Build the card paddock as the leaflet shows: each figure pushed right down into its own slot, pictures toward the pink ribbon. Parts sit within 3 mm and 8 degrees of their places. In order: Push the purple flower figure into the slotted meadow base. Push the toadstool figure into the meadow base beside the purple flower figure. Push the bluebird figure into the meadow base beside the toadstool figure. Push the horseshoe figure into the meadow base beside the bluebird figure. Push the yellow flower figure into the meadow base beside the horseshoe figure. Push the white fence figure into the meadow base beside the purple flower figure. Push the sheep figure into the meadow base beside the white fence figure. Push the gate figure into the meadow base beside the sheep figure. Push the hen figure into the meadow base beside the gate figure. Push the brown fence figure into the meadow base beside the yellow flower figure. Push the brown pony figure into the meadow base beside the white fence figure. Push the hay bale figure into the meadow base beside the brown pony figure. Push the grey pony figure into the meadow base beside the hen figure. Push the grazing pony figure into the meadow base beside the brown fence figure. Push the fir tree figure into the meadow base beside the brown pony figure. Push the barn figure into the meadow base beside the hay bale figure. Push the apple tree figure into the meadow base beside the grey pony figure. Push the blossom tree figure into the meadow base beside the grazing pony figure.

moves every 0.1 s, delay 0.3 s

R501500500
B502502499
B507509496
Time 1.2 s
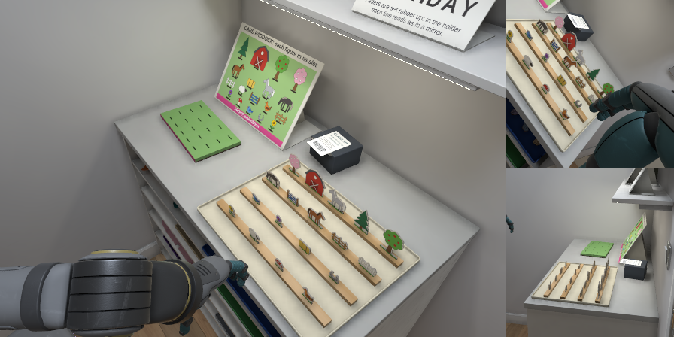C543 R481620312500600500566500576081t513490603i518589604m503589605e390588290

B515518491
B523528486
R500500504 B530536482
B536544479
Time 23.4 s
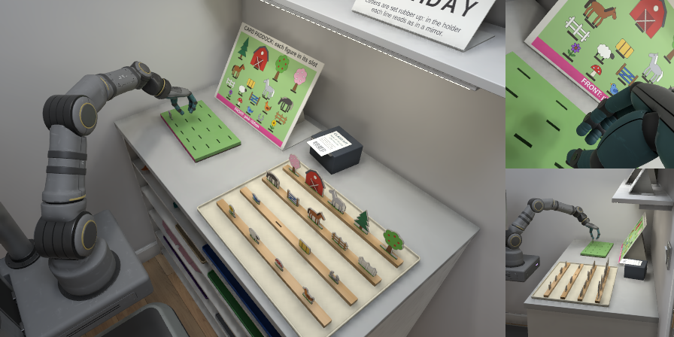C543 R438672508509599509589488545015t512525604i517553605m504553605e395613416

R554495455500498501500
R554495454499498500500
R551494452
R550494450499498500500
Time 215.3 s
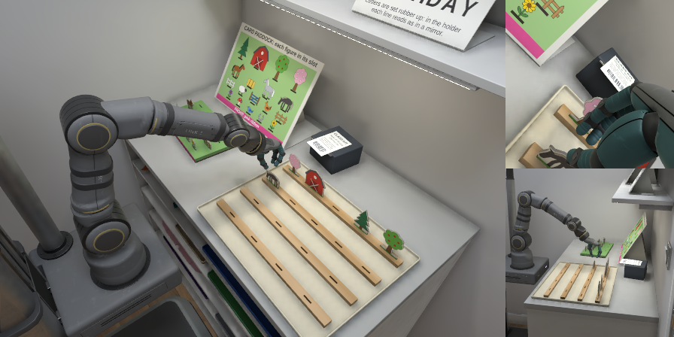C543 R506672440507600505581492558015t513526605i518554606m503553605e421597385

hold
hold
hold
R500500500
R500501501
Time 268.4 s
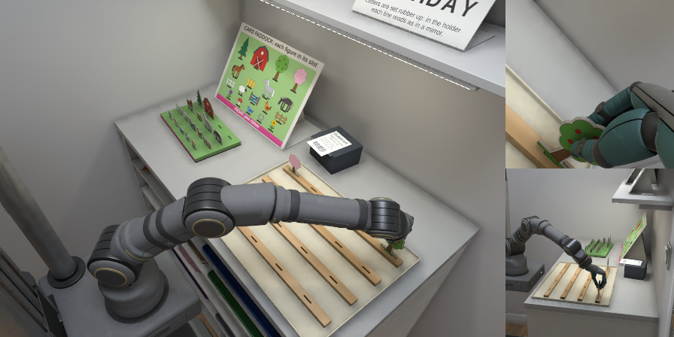C543 R576675379507600505580492559000t513535604i518546605m503545605e476621356

R500491500
hold
hold
hold
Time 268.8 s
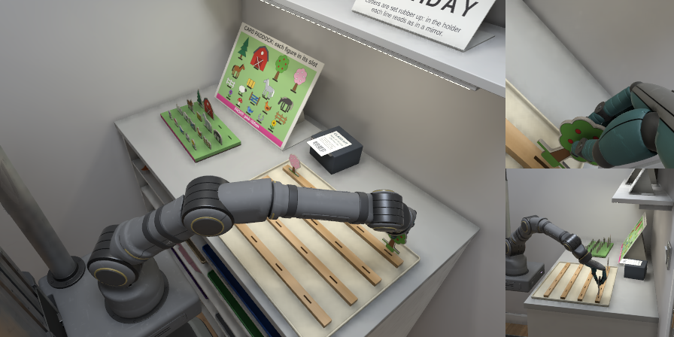C543 R576670379507600505580492559000t513535604i518546605m503545605e476621356

R496495506
R490490512
R480486523
R471486532
R463487542500501500500
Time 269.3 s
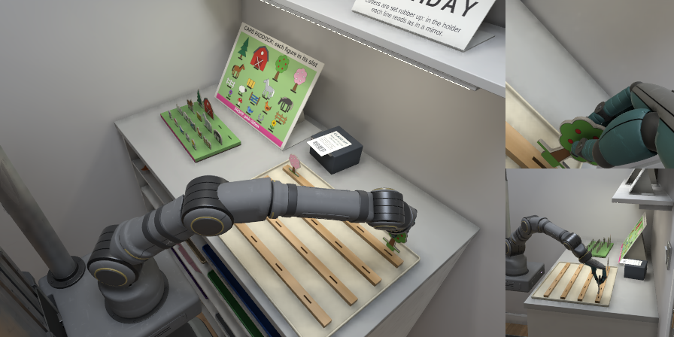C543 R576669379507600505580492559000t513535604i518546605m503545605e476620356

R457486548
R455486552
R454485552500500500500
R454486552
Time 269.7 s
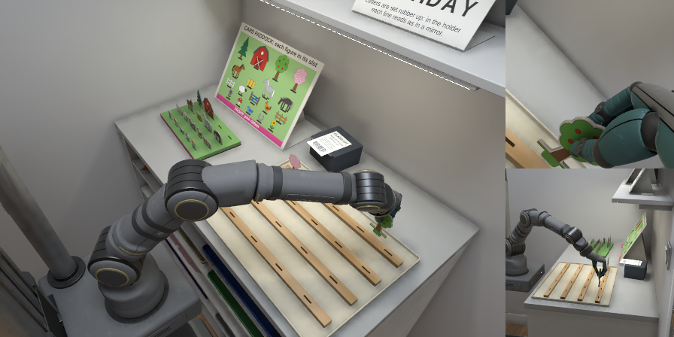C543 R567665388507600505580491559000t513535604i518546605m503545605e468612360

R454485552
R454486552
R454486552
R454487552
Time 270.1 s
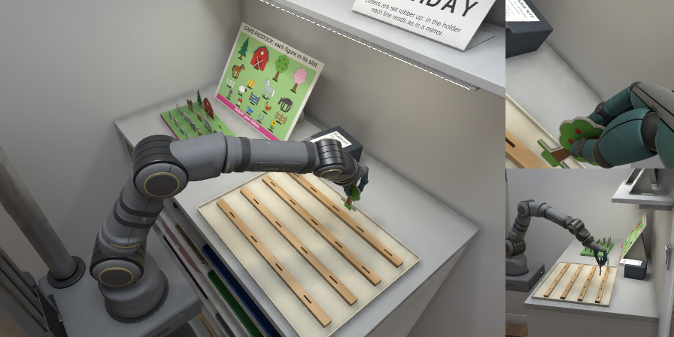C543 R552660405508600505581491559000t513535604i518546605m503545605e454603365

R453488553
R453490553499501500500
R453493553
R454496553
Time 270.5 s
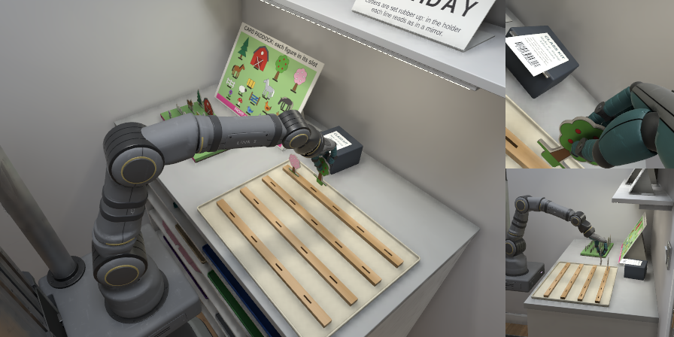C543 R535655423508600505581491559000t513535604i518546605m503545605e444599367

R454499553
R454501553
R453504553
R454508553
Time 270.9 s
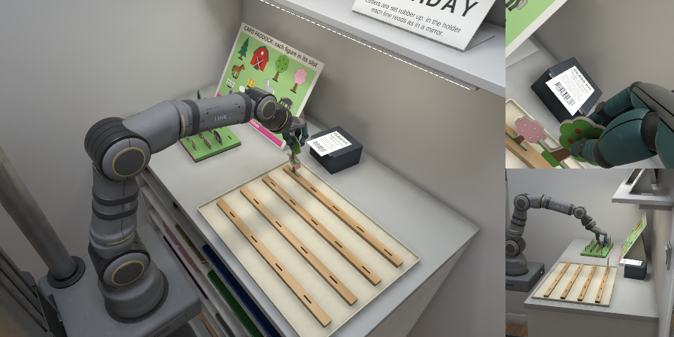C543 R519653440508600504581491558000t513535604i518546605m503545605e438598369

R455512553
R456515553
R455516553
R456516553
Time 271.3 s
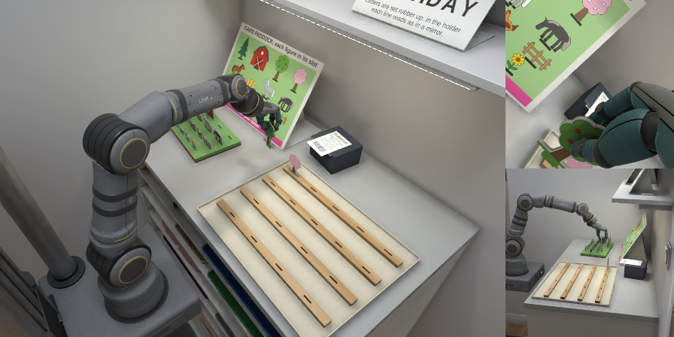C543 R501654460508600504581491558000t513535604i518546605m503545605e437599376

R457516554
R459516555
R460516555
R462515554
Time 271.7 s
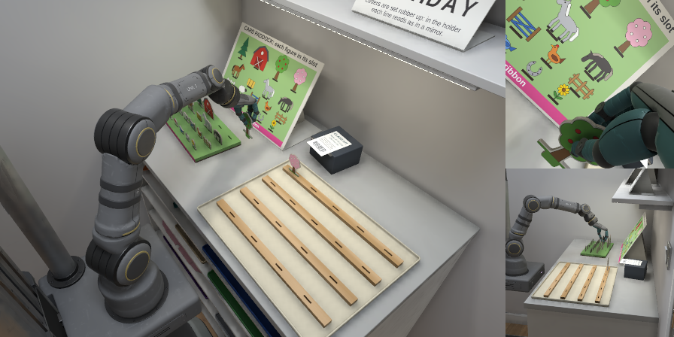C543 R487659476508600504581492558000t513535604i518546605m503545605e437602384

R465514551501501500500
R471513544
R477512536
R486511523
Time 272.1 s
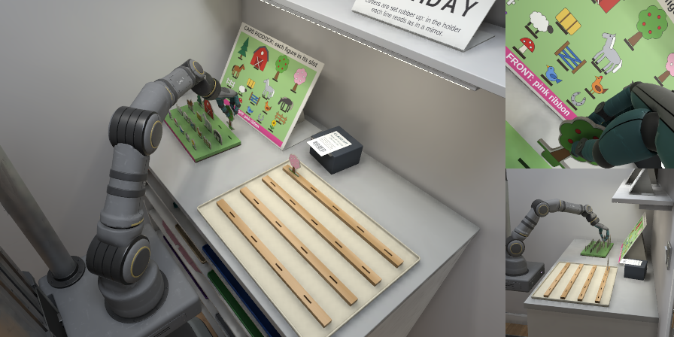C543 R472665494508600504581492558000t513535604i518546605m503545605e436611398

R493509512
hold
R500503500
hold
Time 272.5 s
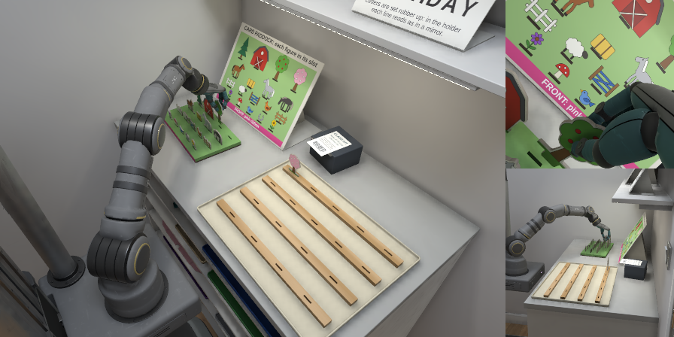C543 R463669507508600504582492557000t513535604i518546605m503545605e434622410

hold
hold
hold
R501499500
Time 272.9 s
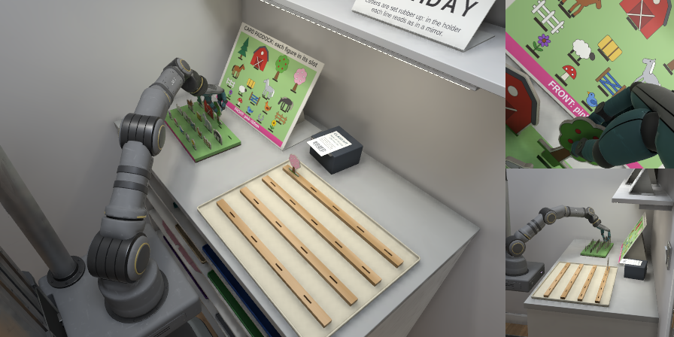C543 R462671508508600504582491557000t513535604i518546605m503545605e433623411

R501500500
R502503499
R502505499499500500500
R503506498
R502506499t501513495i499491496m501493497
R501506499
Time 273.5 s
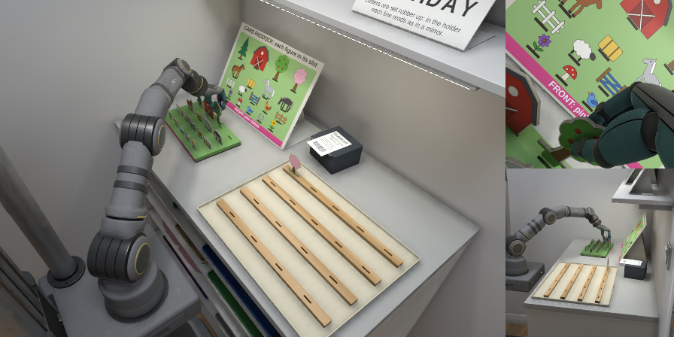C543 R463671509508600504582491557000t513535604i518546605m503545605e433623411

R501506499
R501507499
R501507499
R501507499
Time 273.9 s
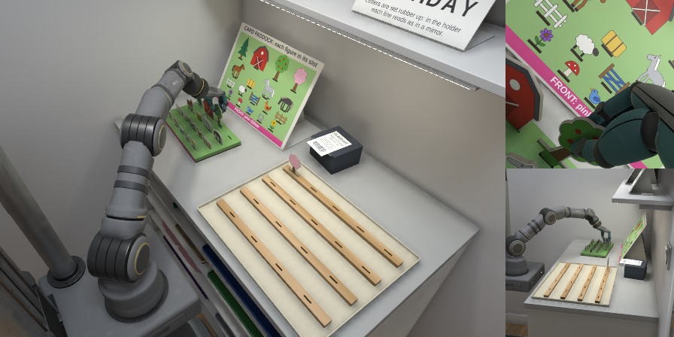C543 R463673508508600503582492557000t513535605i518545605m503545606e433624411

hold
R500502500
hold
hold
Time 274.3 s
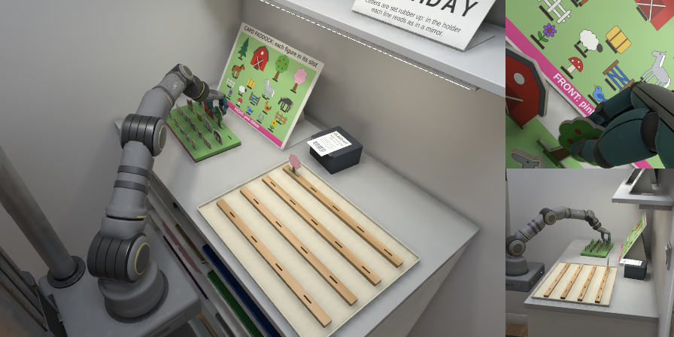C543 R463676508508600503582492557000t513534605i518545605m504545606e433624411

hold
hold
hold
R501499499
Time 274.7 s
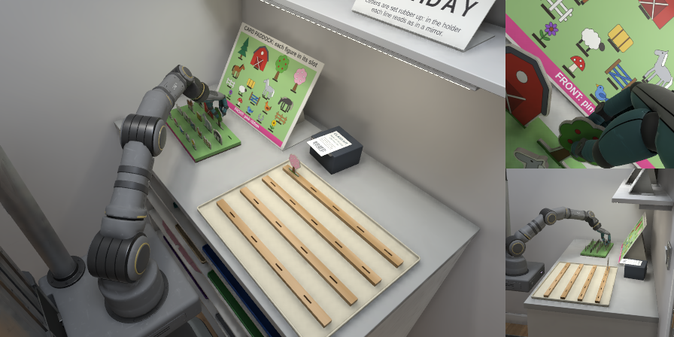C543 R463676508508600503582492557000t513534605i518545605m504545606e433624411

R501499498
hold
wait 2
Rt500510496i499494497m500495497
Rt500503499i500498499m500498499
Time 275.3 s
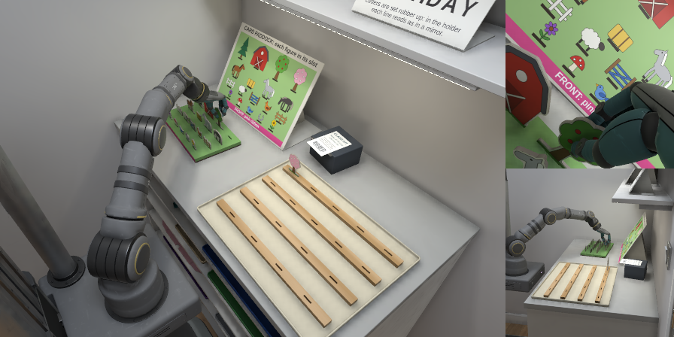C543 R463676508508600503582492557000t513534605i518545605m504545606e433624411

Rt500499500i500501500m500501500
Rt500499500i500501500m500502500
Rt500499500i500502500m500502500
Rt500498500i500502500m500503500
Rt500494500i500506500m500506500
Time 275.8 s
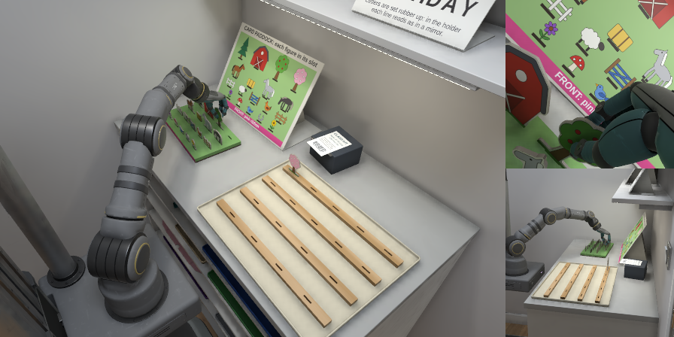C543 R463676508508600503582492557000t513533605i518546605m503545606e433623411

Rt500494500m500506500
hold
hold
R501499499
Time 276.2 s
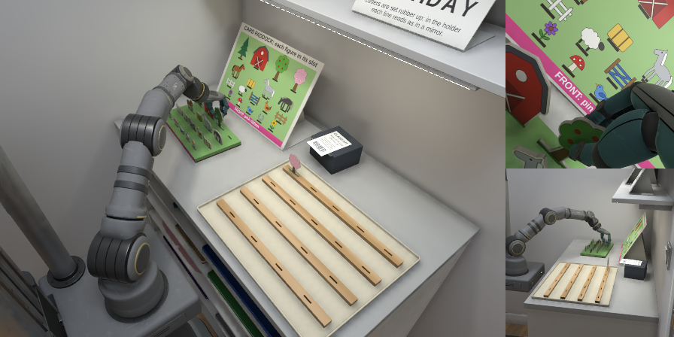C543 R463676508508600503582492557007t513530605i518549605m503549606e433624411

R501496499
R501491499
R501485499
R501480500
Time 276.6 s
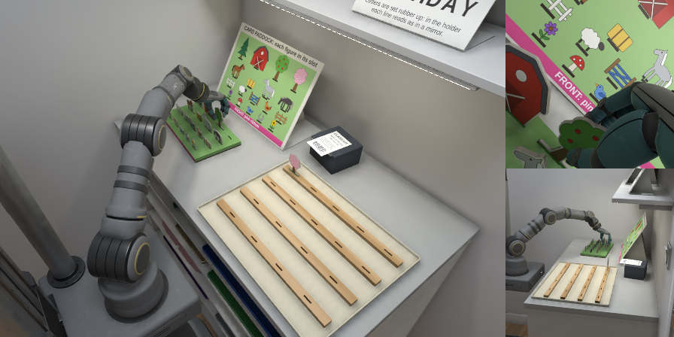C543 R463676508508600503582492557015t512526605i518553605m503553606e433623411

R501475499
R501473498
R506474491
R512478483
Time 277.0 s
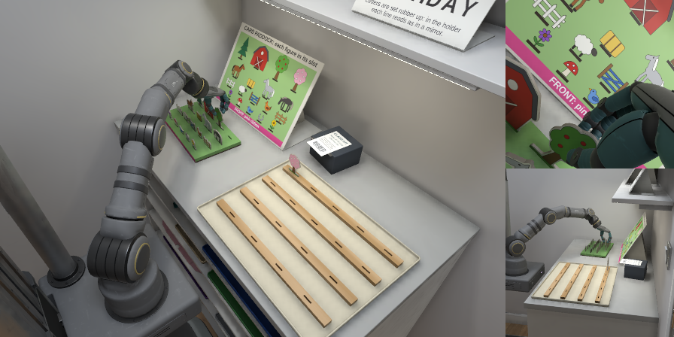C543 R463672508508600503582492557015t512526605i518553605m503553606e433623411

R523485468500499501500
R531490456
R538494446
R540495443500500500500
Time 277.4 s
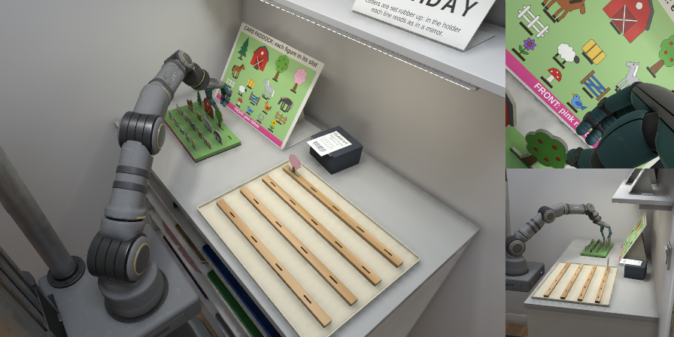C543 R466663505508600503582492557015t512526605i518553605m503553606e434620409

R543496443500500500500
R545496444
R548499446
R550501449500499500500
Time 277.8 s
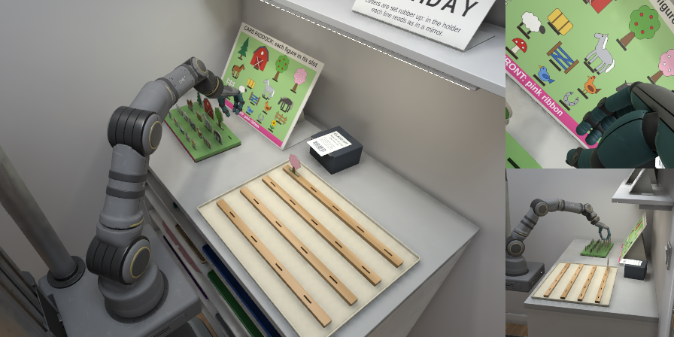C543 R478661488507600504581492558015t512526605i518553605m503553606e437608395

R553504452
R555506455
R556507457
R555507459
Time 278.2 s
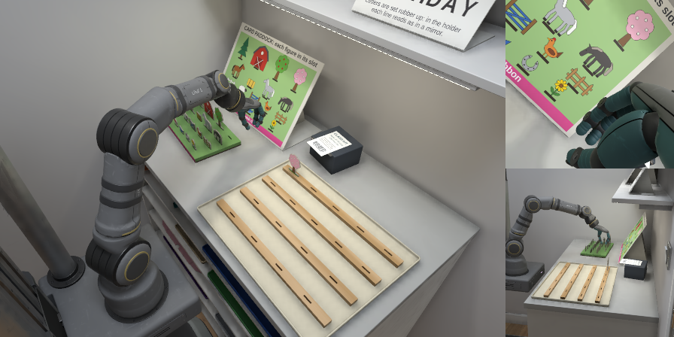C543 R497661469507600505580491559015t512526605i518553605m503553606e439601380

R550507464
R542506470501500500500
R530506479
R519507486
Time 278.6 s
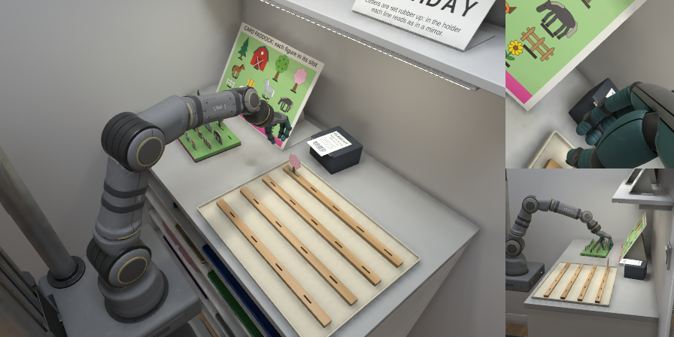C543 R513663457507600504580491559015t512526605i518553605m503553606e442601377

hold
R504503497
hold
hold
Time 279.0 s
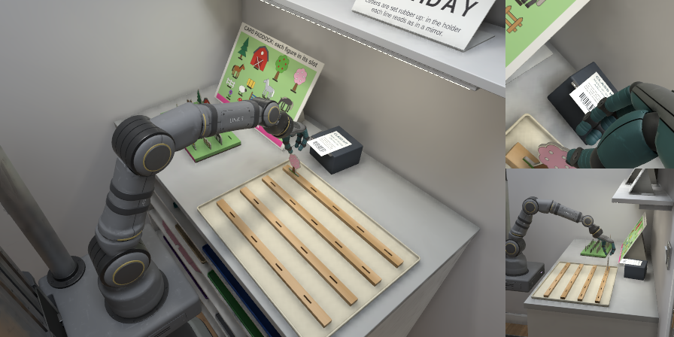C543 R523666450507600505580491559015t512526605i518553605m503553606e447602376

R500500500
R500501500
R500507500
R500514500
R500522500
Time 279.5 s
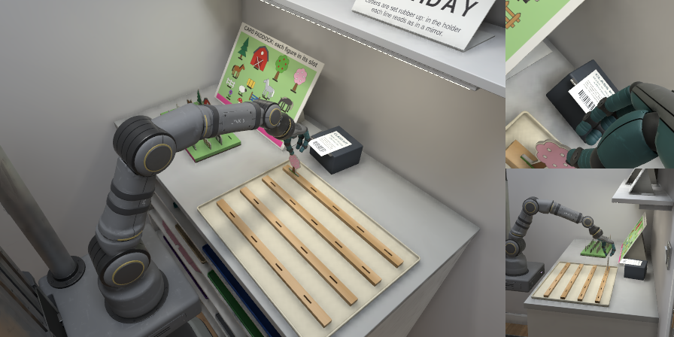C543 R524666450507600505580491559015t512526605i518553605m503553606e447602376

R500526500
R500524500
R500517500
R500510500
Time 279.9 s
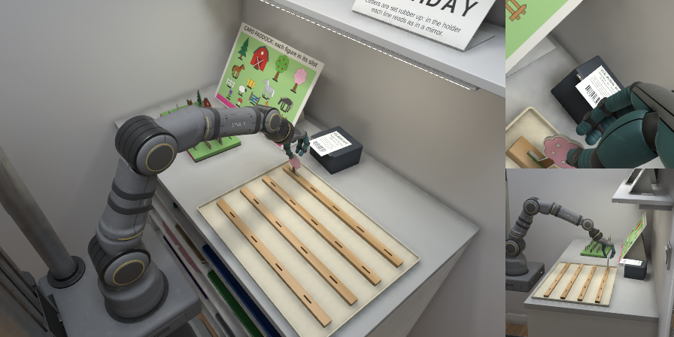C543 R524673450507600505580491559015t512526605i518553605m503553606e448603377

hold
hold
hold
Rt500504500i499499501m500496500
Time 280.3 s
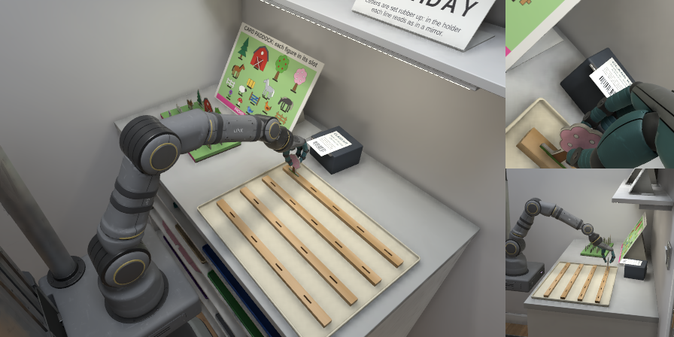C543 R524677450507600505580491559015t512526605i518553605m503553606e449604378

Rt500506500i499497501m500494500
Rt500506499i500496500
Rt500506500i500493500m500494500
Rt500505500i500494500m500494500
Rt500504500i500494500m500494500
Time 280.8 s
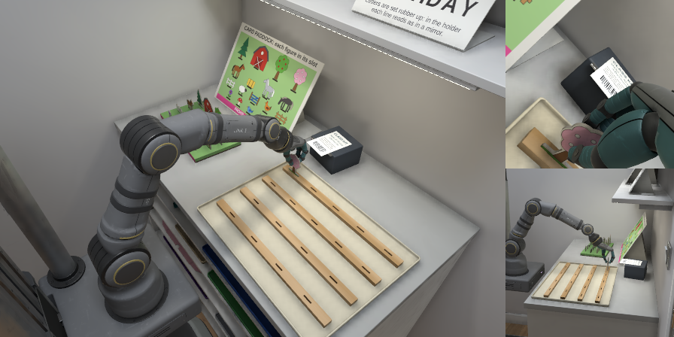C543 R524677450507600505580491559008t513530605i518551606m503549606e449604379

Rt500503499i500497499m500498499
R501500499t501509496i499495497m500497497
Rt502514494i499493496m500496497
Rt502515494i499492496m501495497
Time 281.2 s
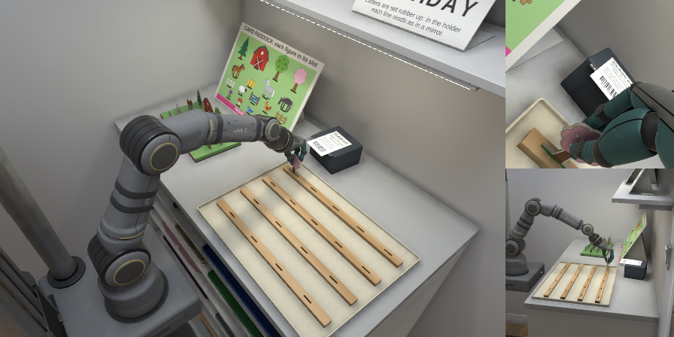C543 R524677450507600505580491559000t512533605i518546606m503545607e449604378

hold
hold
Ri500492497
Rt501513495
hold
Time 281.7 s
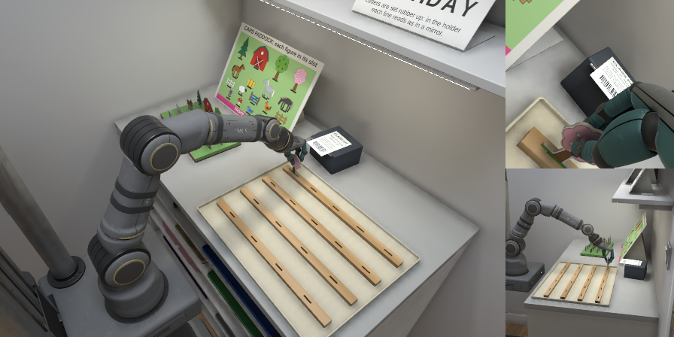C543 R524677450507600505580491559000t513534604i517545605m504545606e449604378

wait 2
R500497500
R500493500
R500487500
R501483500
R501483500
R501486499
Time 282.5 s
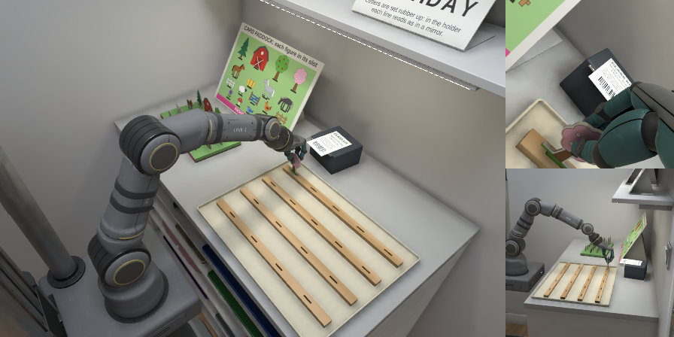C543 R524676450507600505580491559000t513534604i518545605m504545606e449604378

R500491499
hold
hold
hold
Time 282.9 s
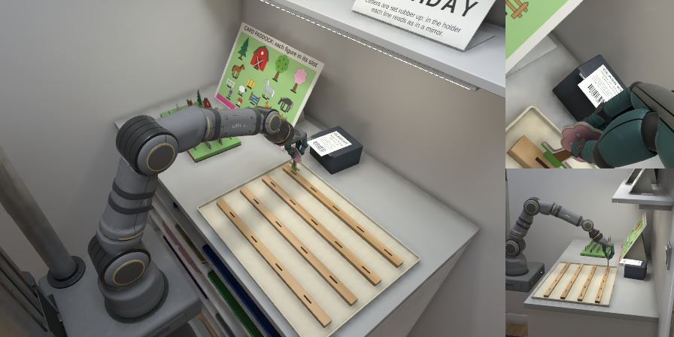C543 R524671450507600505580491559000t513534604i518545605m504545606e448603377

R495496504
R488492510
R476490519
R466492527
R455495535499501500500
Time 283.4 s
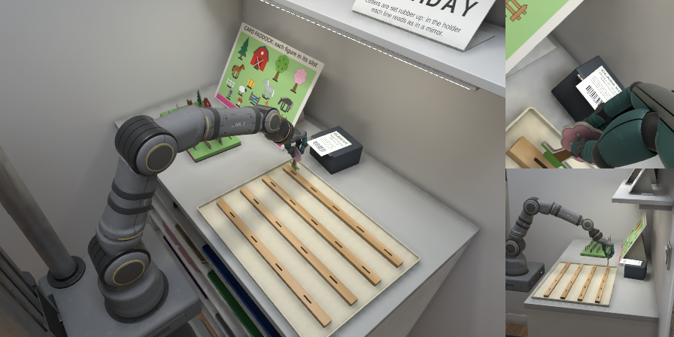C543 R523670450507600505580491559000t513534604i518545605m504545606e447603377

R448496540
R445497543499502500500
R445497544
R445501545e492506519
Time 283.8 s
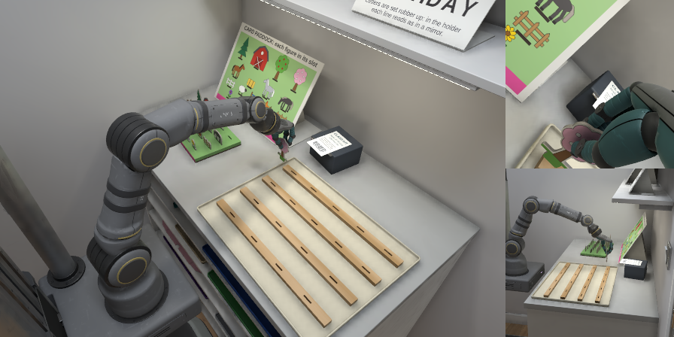C543 R513667458507600505580491559000t513534604i518545605m504545606e443602379

R446504545500501499500
R450506546
R455506546500501499500
R464506542500501500500
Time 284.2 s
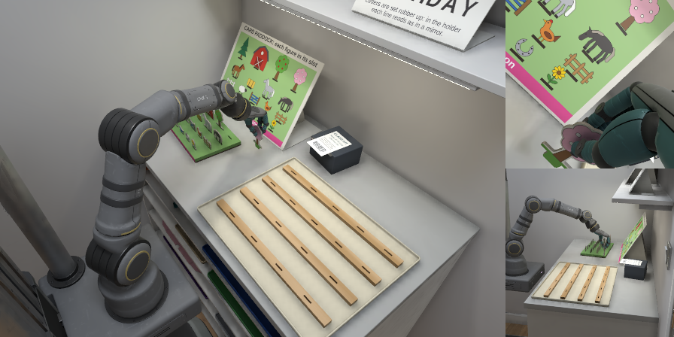C543 R494667472508600504582491557000t513534604i518545605m504545606e438603384

R472506534
R483507522
R491507512
hold
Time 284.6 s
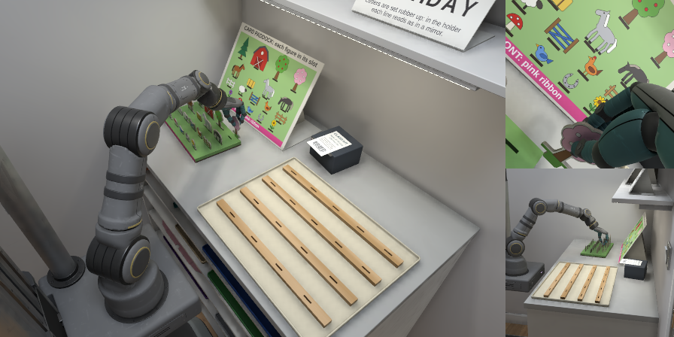C543 R478669487509600503582491556000t513534604i518545605m504545606e436607394

R500502501
hold
R501500499
hold
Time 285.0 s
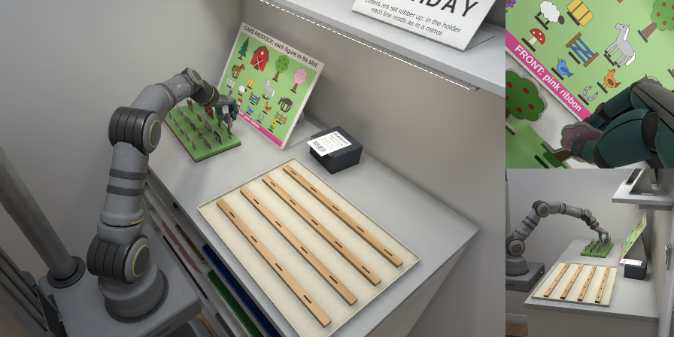C543 R473671493509600504582491556000t513534604i518545605m504545606e435611399

hold
R501500499
R501502499t502514495i499493498m500494497
R501504499
R501506499
R500507499
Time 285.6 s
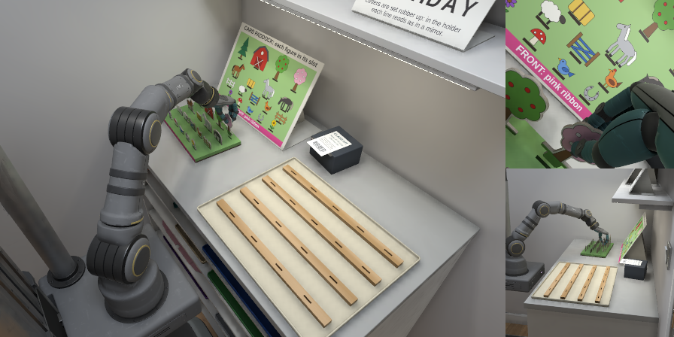C543 R473671493509600504582491556000t513534604i518545605m504545606e435611399

R500507499t501513495i500491496
R500507500
R501507500
R501507499
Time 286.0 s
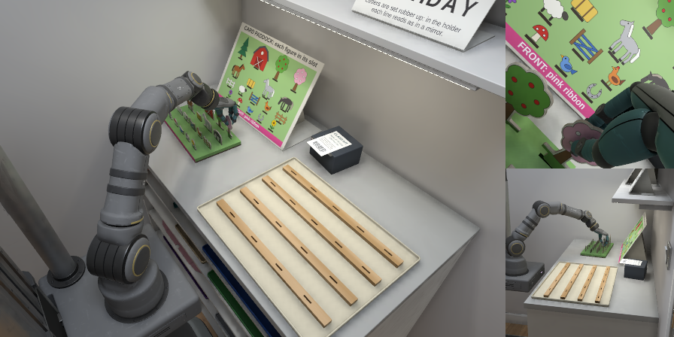C543 R473674493509600504582491556000t513535604i517546606m504545605e435611399

R501499499
hold
hold
hold
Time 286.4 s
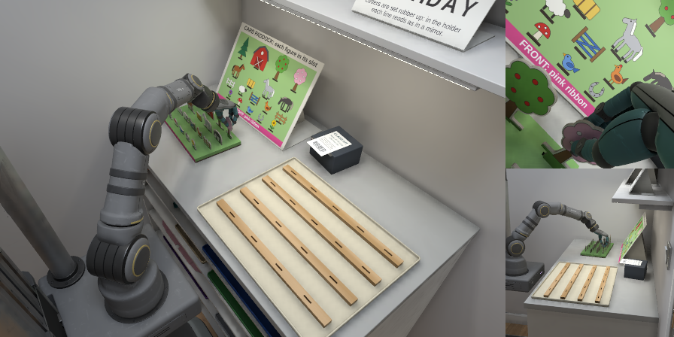C543 R473675493509600504582490556000t513535604i518545605m504545605e435611399

hold
hold
R501497499
R501495499500500499500
R500492499502498498500
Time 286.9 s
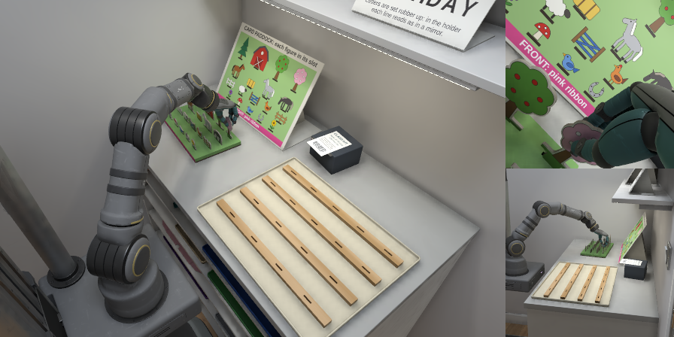C543 R473674493509600504582491556000t513535604i518546605m504545605e435611399

R500492499503497497500
R500494499503497497500
R500496499502498498500
hold
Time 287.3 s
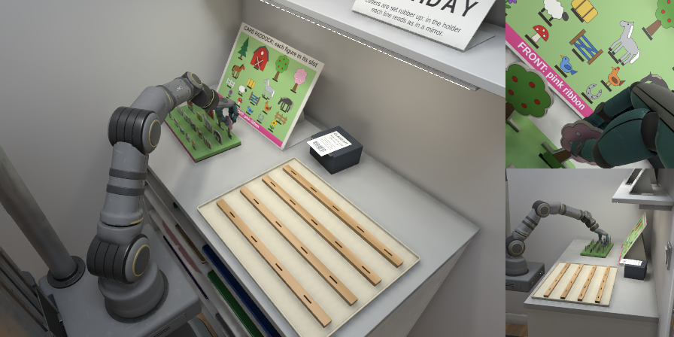C543 R473673493510599505582489557000t513535604i518546605m504545605e435611399

hold
hold
R501500500
R501502500500500501500i499493497
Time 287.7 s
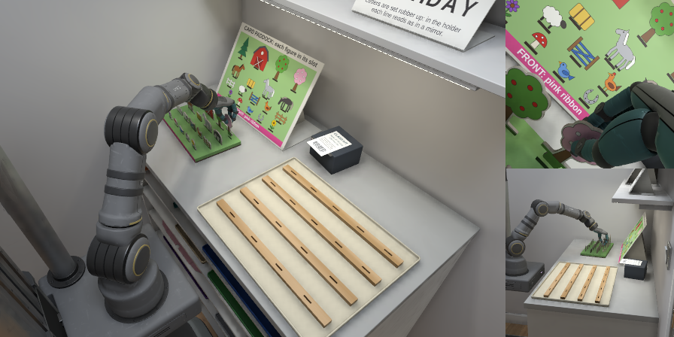C543 R472672493512599507580486558000t513535604i518546605m504545605e434609397

R501504500
R502506500499500502500
R501507500
R501507500
R500507500
R501507499
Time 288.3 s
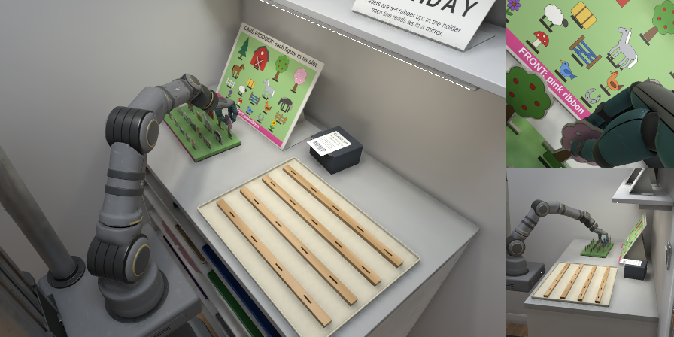C543 R473673493511599507580487558000t513535604i518546605m504545605e434610398

R501507499
R501506499
R501505499
hold
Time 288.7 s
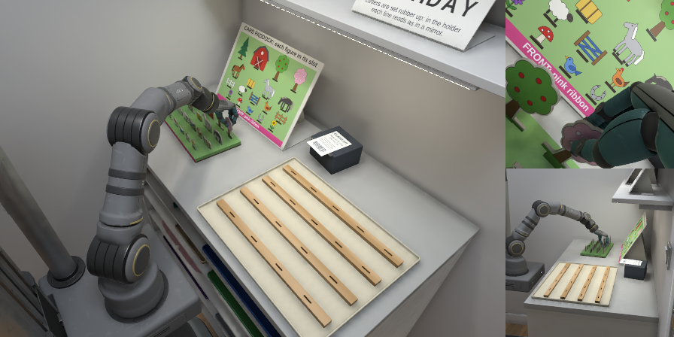C543 R473676494510599506580488558000t513535604i518546605m504545605e435611398

hold
hold
Rt501508497i499495498m500497498
Rt500501500i500499500m500499500
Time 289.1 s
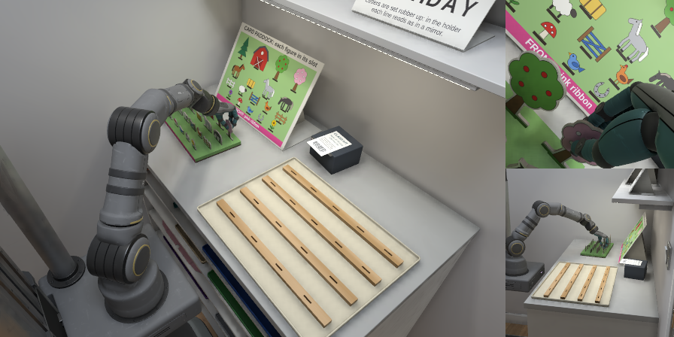C543 R473677493510599506580488559000t513535604i518546605m504545605e435611399

Rt500499500i500501500m500501500
Rt500499500i500501500m500501500
Rt500498500i500502500m500502500
Rt500498500i500503500m500503500
Rt500493500i500506500m500507500
Ri500504500
hold
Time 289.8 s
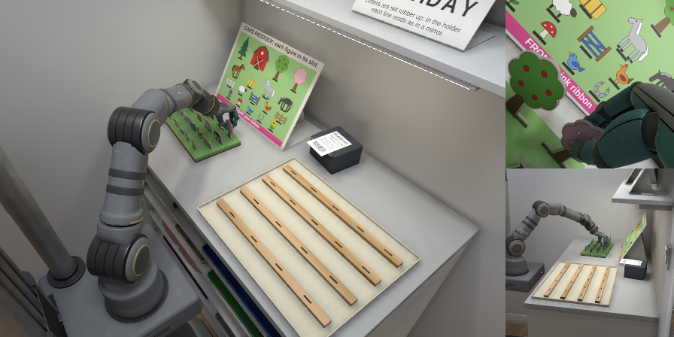C543 R473678493510599506580488558003t513532605i518548606m504547606e435611399

hold
hold
hold
R501497499t499500500
